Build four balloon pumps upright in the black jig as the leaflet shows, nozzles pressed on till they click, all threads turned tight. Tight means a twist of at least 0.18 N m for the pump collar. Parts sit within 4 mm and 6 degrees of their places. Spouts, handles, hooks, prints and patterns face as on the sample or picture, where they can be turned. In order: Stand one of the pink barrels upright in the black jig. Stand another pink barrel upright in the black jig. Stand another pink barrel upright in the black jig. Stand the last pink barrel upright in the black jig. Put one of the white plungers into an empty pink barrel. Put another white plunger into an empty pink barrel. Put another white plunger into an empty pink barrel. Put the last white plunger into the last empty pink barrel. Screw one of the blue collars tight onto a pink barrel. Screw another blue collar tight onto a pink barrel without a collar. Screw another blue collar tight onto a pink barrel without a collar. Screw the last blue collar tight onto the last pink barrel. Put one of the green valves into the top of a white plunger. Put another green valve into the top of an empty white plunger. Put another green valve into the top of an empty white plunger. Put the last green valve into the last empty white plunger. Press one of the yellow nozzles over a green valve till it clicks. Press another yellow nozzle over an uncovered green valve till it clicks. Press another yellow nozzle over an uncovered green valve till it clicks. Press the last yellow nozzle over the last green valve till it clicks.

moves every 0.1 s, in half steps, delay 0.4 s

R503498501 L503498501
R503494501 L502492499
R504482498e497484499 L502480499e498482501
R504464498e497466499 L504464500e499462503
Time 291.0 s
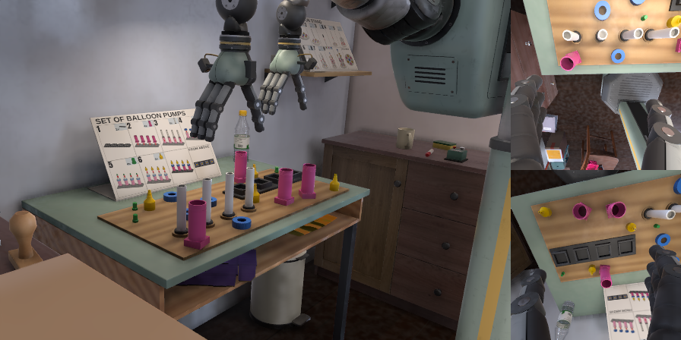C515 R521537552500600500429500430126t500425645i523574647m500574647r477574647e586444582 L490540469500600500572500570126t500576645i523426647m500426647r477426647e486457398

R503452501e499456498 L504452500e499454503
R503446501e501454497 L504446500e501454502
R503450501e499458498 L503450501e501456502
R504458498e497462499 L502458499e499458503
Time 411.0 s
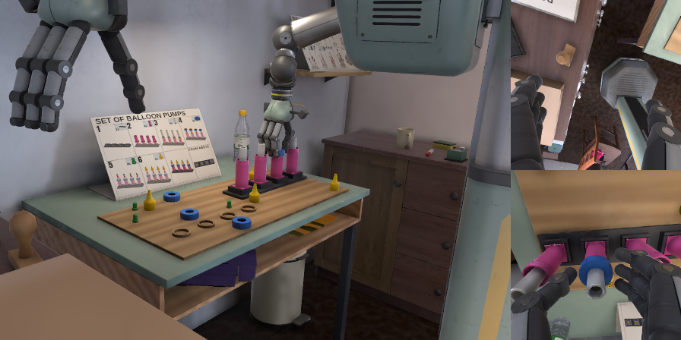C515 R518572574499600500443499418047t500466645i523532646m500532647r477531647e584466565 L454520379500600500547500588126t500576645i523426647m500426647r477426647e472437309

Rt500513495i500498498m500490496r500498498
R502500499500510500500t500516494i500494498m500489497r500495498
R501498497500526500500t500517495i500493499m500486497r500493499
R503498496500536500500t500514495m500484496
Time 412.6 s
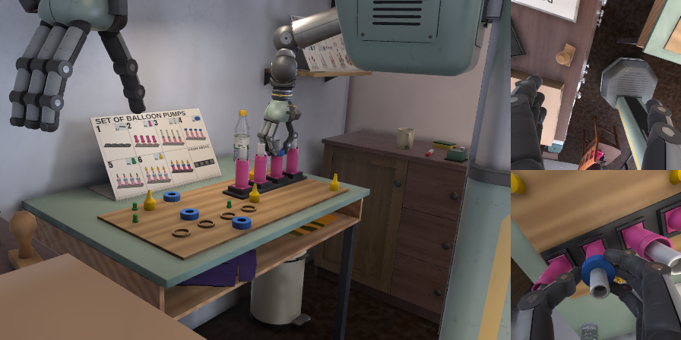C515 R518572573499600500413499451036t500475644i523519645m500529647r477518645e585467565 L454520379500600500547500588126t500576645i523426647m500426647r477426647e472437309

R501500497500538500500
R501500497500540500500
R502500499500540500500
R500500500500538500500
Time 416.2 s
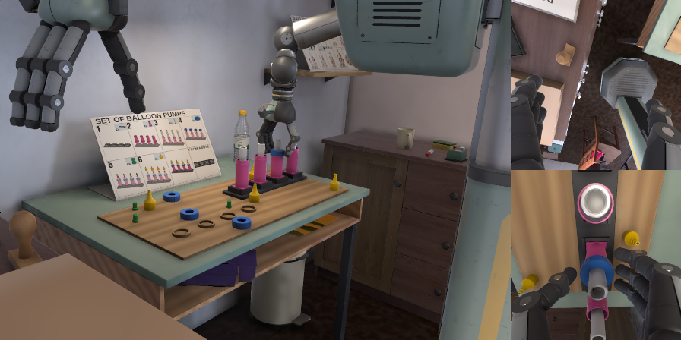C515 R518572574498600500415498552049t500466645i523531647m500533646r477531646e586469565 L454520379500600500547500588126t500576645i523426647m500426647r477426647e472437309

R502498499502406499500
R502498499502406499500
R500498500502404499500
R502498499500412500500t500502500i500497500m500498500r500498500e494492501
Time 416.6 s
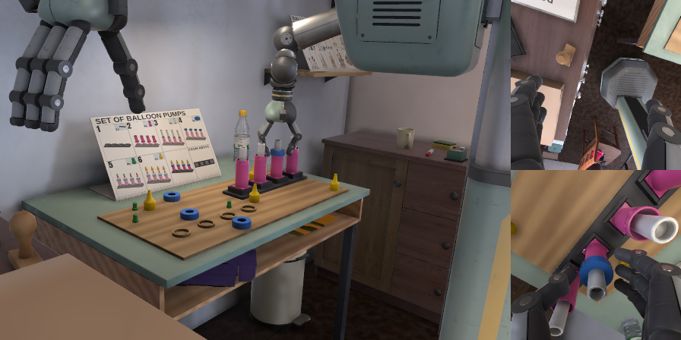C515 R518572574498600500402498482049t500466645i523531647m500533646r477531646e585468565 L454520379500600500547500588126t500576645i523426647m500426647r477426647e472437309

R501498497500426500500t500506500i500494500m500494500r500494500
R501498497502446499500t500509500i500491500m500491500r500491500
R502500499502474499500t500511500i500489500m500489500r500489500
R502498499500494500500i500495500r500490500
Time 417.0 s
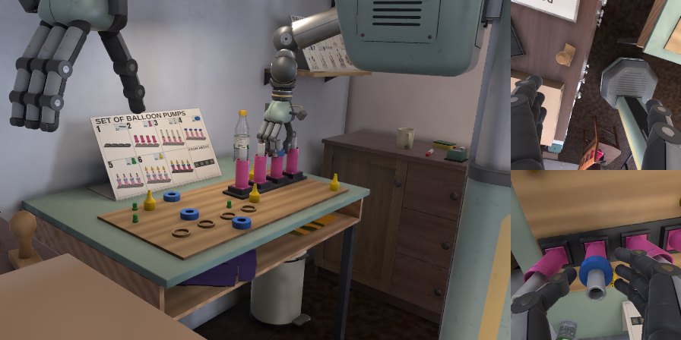C515 R518572574499600500437499422049t500466645i523531647m500533646r477531646e585467565 L454520379500600500547500588126t500576645i523426647m500426647r477426647e472437310

Rt500498500i500495500m500501500r500495500
R502500499t500503499i500499500m500497499r500501500
R502500499500506500500t500510497i500496499m500493498r500499499
R502500499500522500500t500517495i500494498m500490498r500495498
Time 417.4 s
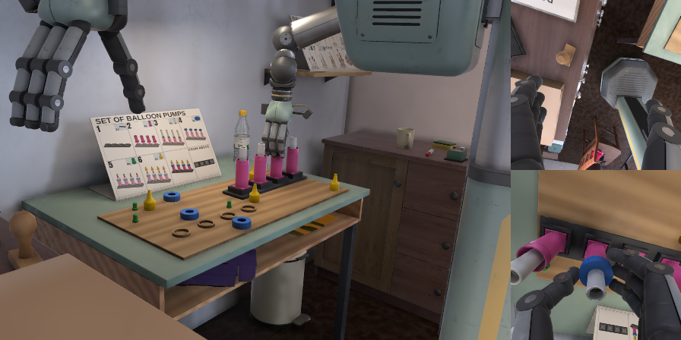C515 R518572574499600500465500406038t500472645i523522647m500527647r477522646e584466566 L454520379500600500547500588126t500576645i523426647m500426647r477426647e472437310

R502500499500534500500t500519494i500493498m500488497r500493498
R502498499500538500500t500517495i500495498m500487497
R501498497500540500500m500485497r500493498
R501500497500542500500m500485496
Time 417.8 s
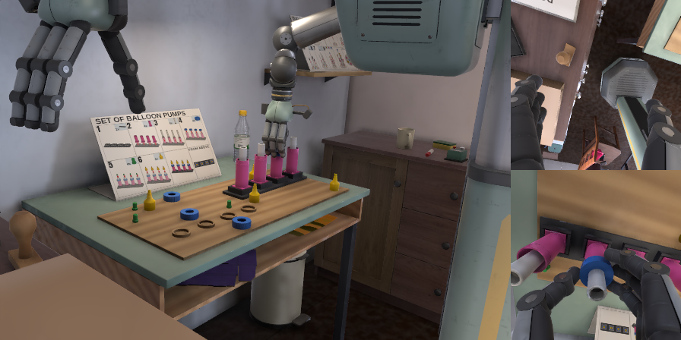C515 R518572574499600500461500408037t500473645i523518646m500528647r477519646e584466565 L454520379500600500547500588126t500576645i523426647m500426647r477426647e472437310

R502498499500536500500
R502498499501526502500
R502498499500490500500
hold
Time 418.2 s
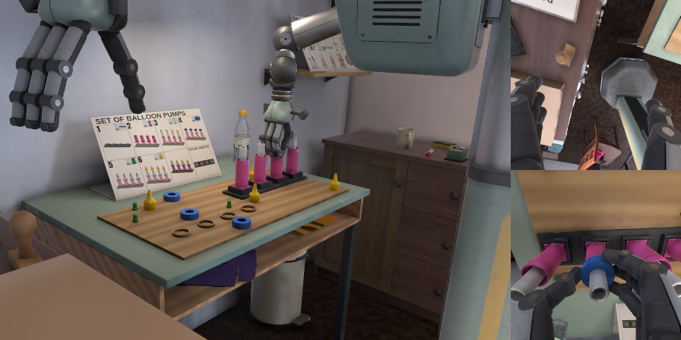C515 R518572573499600500433499426036t500475645i523515645m500528647r477519646e584467565 L454520379500600500547500588126t500576645i523426647m500426647r477426647e472437310

hold
R501498497
hold
Rt500509497i500499500m500491498r500496499
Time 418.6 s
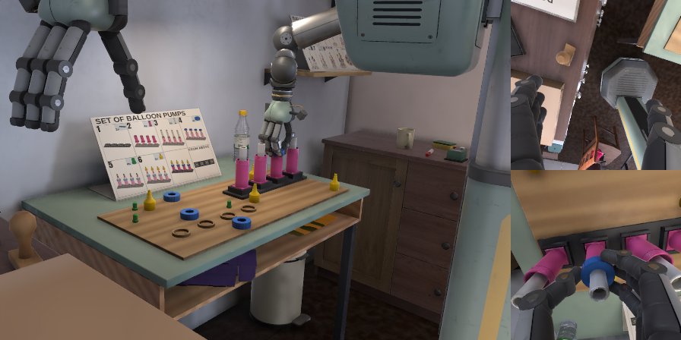C515 R518572574499600500433499426036t500475645i523515645m500528647r477519646e584467565 L454520379500600500547500588126t500576645i523426647m500426647r477426647e472437309

Rt500501500i500499500m500499500r500499500
Rt500499500i500501500m500501500r500501500
hold
Rt500500499i500502500m500501500r500501500
Rt500499500i500502500m500501500r500501500
R502492499t500496500i500506500m500505500r500505500
R499476498t500492500i500516501m500507500r500513500
R496454496500496500500i500517501m500505499r500513500
R488432490500490500500t500496500i500511501m500502499r500508500
R478422482500480500500
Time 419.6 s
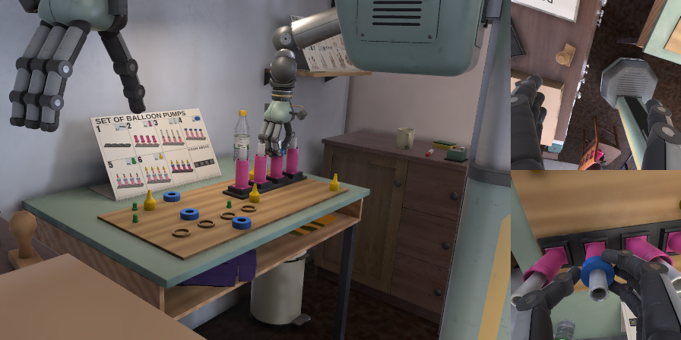C515 R518572573499600500432499427040t500472645i523516645m500530647r477520646e584467565 L454520379500600500547500588126t500576645i523426647m500426647r477426647e472437310

R464424473500466500500t500496500i500504500m500503500r500503500
R452440466500456500500t500495500i500505500m500504500r500504500e456464502 Le499496503
R444460459500448500500t500496500m500502500r500504500e439452499
R436474456500442500500e429452497
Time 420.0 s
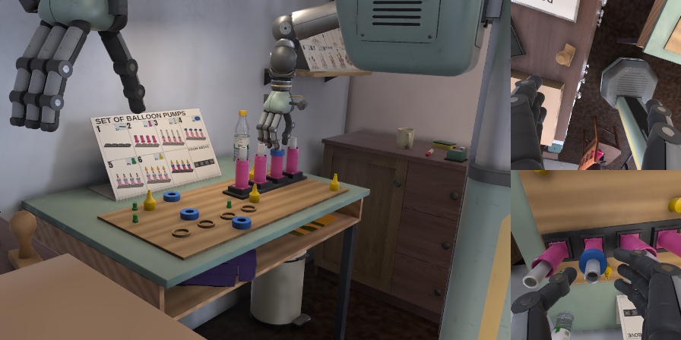C515 R516561572499600500436499423052t500466645i523532646m500536647r477532646e585463566 L454520379500600500547500588126t500576645i523426647m500426647r477426647e472437309

R437490453500440500500m500499500e425468493
R435500454500440500500e423484489
R438508455500442500500e427494487
R438510455500442500500
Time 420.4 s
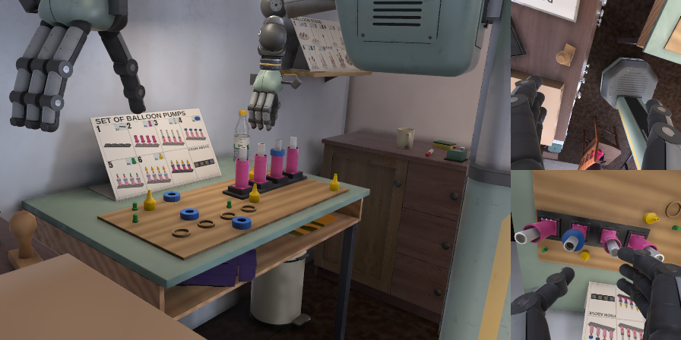C515 R507550565499600500462499408058t500462645i523536646m500538646r477535646e578457566 L454520379500600500547500588126t500576645i523426647m500426647r477426647e472437310

R438512455500440500500
R435514454501440502500
R438516455501442502500
R440518456500442500500
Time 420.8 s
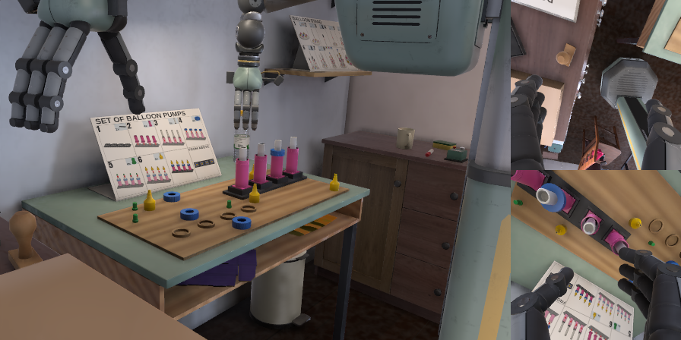C515 R491550554499600499512500401058t500462645i523537646m500538647r477536646e557452562 L454520379500600500547500588126t500576645i523426647m500426647r477426647e472436310

R438522457498442501500
R438526457501442502500
R441532458501444502500
R442538460501446502500
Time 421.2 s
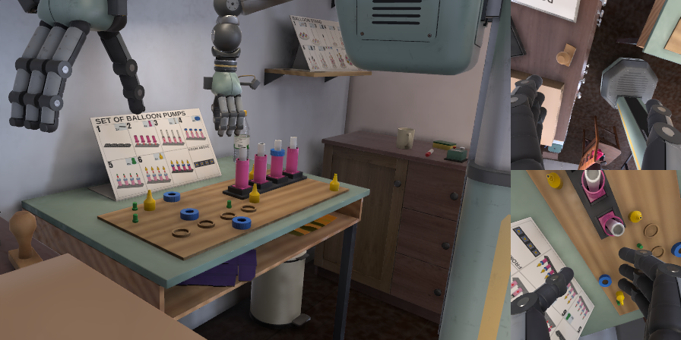C515 R477554544500600500555500416058t500462645i523537646m500538647r477536646e541453556 L454520379500600500547500588126t500576645i523426647m500426647r477426647e472436310

R446546462501448502500
R451556464500452500500
R458566469501460502500
R465574475501468502500
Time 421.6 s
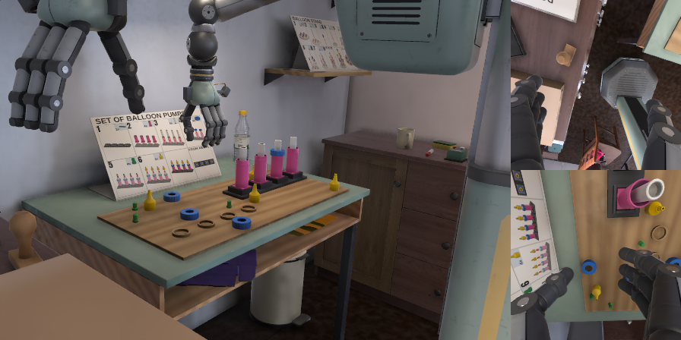C515 R464559535500600499582500443058t500462645i523537646m500538647r477536646e530455550 L454520379500600500547500588126t500576645i523426647m500426647r477426647e472436309

R479572486501480502500
R489560492499488503500
R498542496
R503524501501498502500
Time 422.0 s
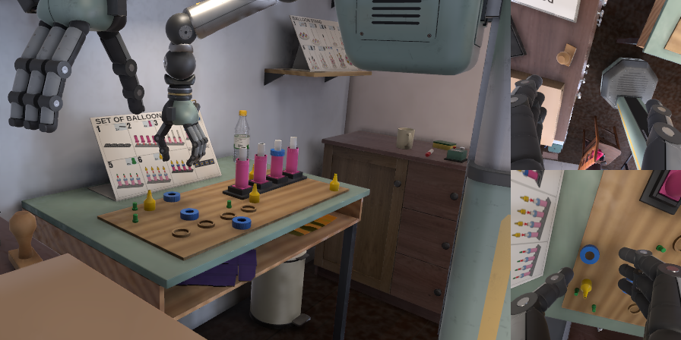C515 R452574526500600499598500479058t500462645i523537646m500538647r477536646e514465535 L454520378500600500547500588126t500576645i523426647m500426647r477426647e472437309

R503510501
R503502501500500500500
hold
hold
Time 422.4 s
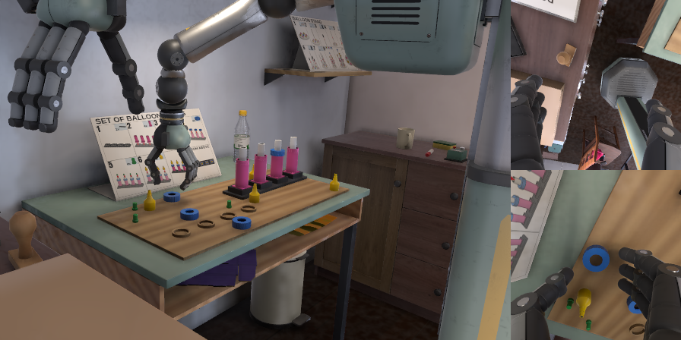C515 R449586525500600499599500487058t500462645i523537646m500538647r477537646e512471531 L454520378500600500547500588126t500576645i523426647m500426647r477426647e472437309

hold
hold
R505496502
hold
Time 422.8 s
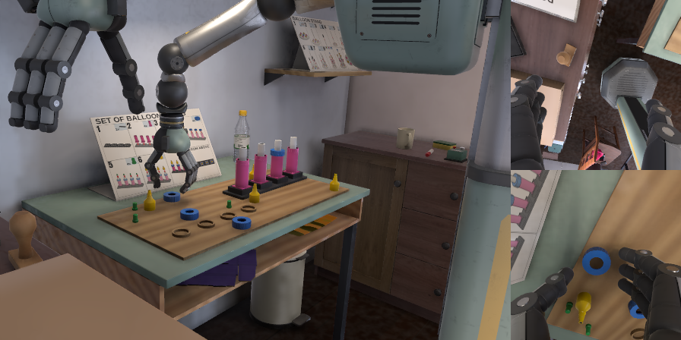C515 R449587525500600499599500487058t500462645i523537646m500538647r477537646e512472531 L454520378500600500547500588126t500576645i523426647m500426647r477426647e472437309

hold
hold
R501508502
R498516501
R500522500
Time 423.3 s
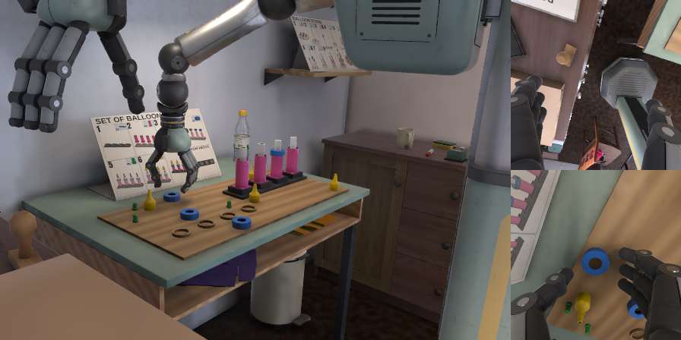C515 R450587525500600499599500487058t500462645i523537646m500538647r477536646e512472531 L454520378500600500547500588126t500576645i523426647m500426647r477426647e472437309

R503522501t500502500i500499500m500498500r500498500
R503518501t500505500i500495500m500495500r500495500
R501512502t500509500i500492500m500492500r500492500
R502506499t500511500i500489500m500489500r500489500
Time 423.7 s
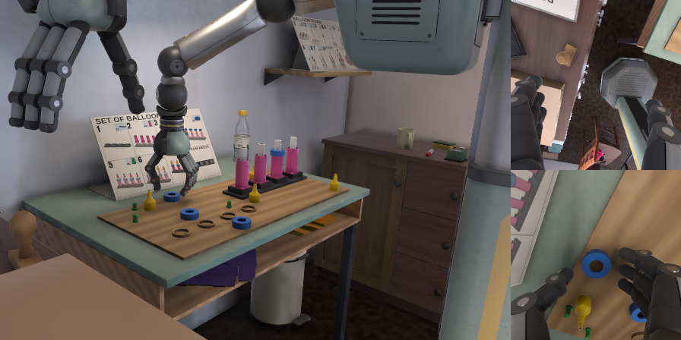C515 R449589525500600499599500487058t500462645i523537646m500538647r477536646e511474530 L454520378500600500547500588126t500576645i523426647m500426647r477426647e472437309

Rt500512500i500489500m500488500r500488500
Rt500512500i500489500m500488500r500488500
Rt500501500i500501500m500499500r500501500
Rt500505498i500501499m500496498r500501499
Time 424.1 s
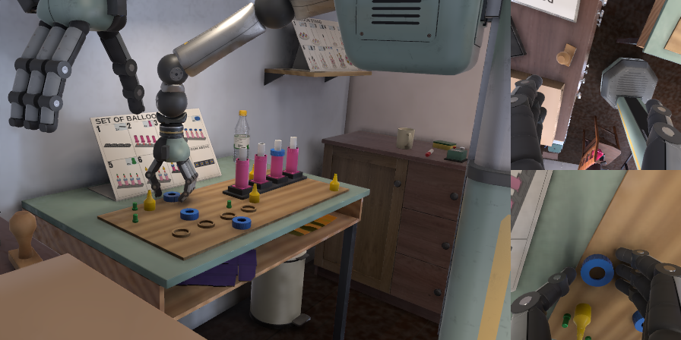C515 R449594525500600499599500487048t500467645i523532646m500532647r477531646e511477528 L454520378500600500547500588126t500576645i523426647m500426647r477426647e472437309

Rt500510496i500500499m500493497r500500499
Rt500512496i500497499m500492498r500497499
Rt500512496i500495499m500489497r500495499
Rt500510497m500487497
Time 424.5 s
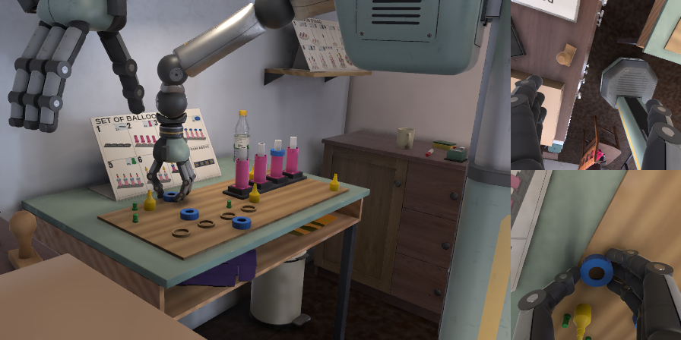C515 R449593525500600499599500487038t500472646i523524646m500528648r477522646e511477528 L454520378500600500547500588126t500576645i523426647m500426647r477426647e472437309

Rm500486497
Rt500510498i500498500m500485497
hold
R503496501
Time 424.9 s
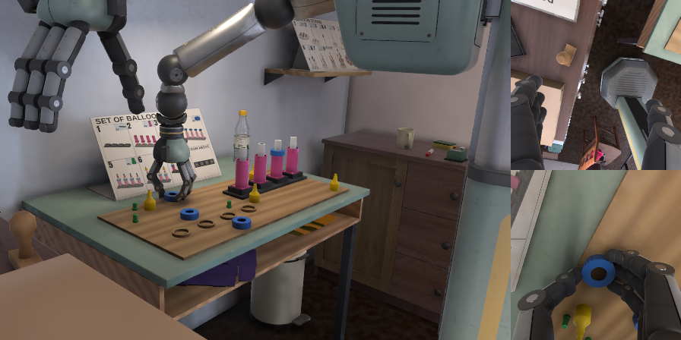C515 R449594525500600499599500487036t500476644i523521645m500530647r477520645e511477528 L454520378500600500547500588126t500576645i523426647m500426647r477426647e472437309

R503480501
R505460502
R512436505
R521418512500502500500
R534410519
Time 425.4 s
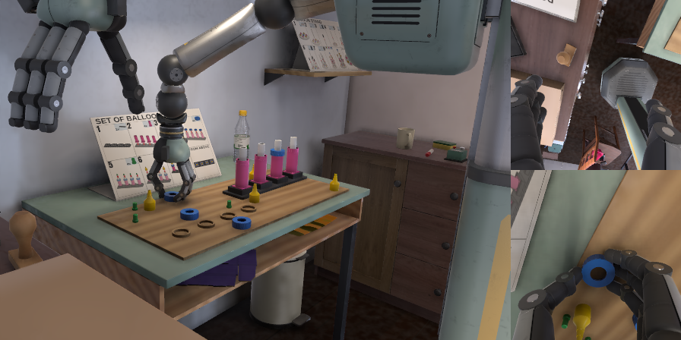C515 R449593525500600499599500487036t500475645i523519645m500529647r477520645e511476529 L454520378500600500547500588126t500576645i523426647m500426647r477426647e472437309

R546410526e543430550
R558420532499502498500
R565430537499504498500
R574440541
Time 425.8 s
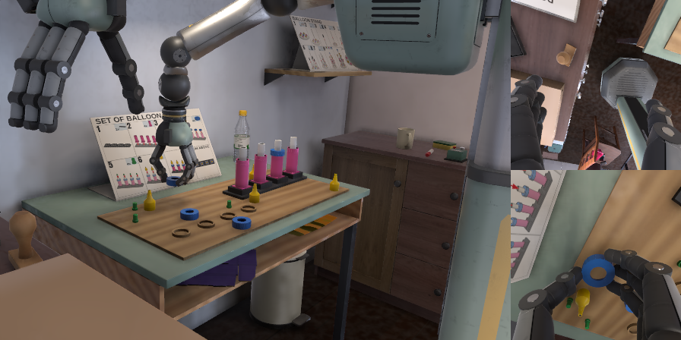C515 R451581526499600499599501487036t500475645i523519645m500529647r477520645e514468535 L454520378500600500547500588126t500576645i523426647m500426647r477426647e472437309

R579448546500504500500
R583456546
R586462547499504498500
R587470550499504498500
